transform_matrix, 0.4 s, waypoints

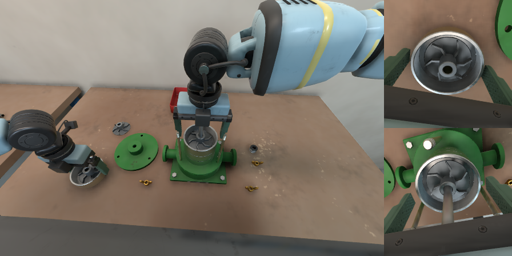R 438 -5 169, 0 0 -100, 0 -100 0, 110. L 364 364 33, -1 0 -100, 0 -100 0, 110. Base. Camera 192 5 482, 64 4 -77, 6 -100 0
right matrix: 1.000 0.002 0.004 0.438 0.002 -1.000 0.001 -0.005 0.004 -0.001 -1.000 0.169; gripper: 0.110
left matrix: 1.000 0.000 -0.005 0.364 0.000 -1.000 0.000 0.364 -0.005 0.000 -1.000 0.033; gripper: 0.110
base: 0.000 0.000 0.000

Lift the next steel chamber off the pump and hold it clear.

right matrix: 1.000 0.002 0.004 0.438 0.002 -1.000 0.000 -0.005 0.004 0.000 -1.000 0.155
left matrix: 1.000 -0.001 -0.006 0.364 -0.001 -1.000 0.001 0.364 -0.006 -0.001 -1.000 0.066
